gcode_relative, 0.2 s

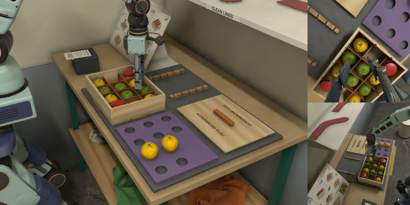R 483 -61 121, 1 1 -100, -59 -81 -1, 53. Base. Camera 27 -1028 700, 40 74 -54, 88 -47 0

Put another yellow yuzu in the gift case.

G91 G1 X-10.3 Y-54.7 Z5.2 A0.0 B-1.2 C-3.3 S63.2
